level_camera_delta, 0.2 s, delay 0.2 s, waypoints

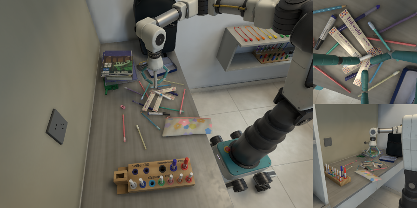R -24 628 602, -2 100 -2, -6 2 100, 25, tips 0 -18 167, 16 9 167, -16 9 167. Base. Camera 697, -2 79 61, 100 3 0

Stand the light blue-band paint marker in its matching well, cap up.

R499534512505500501499i500500500m500500499 B500500500
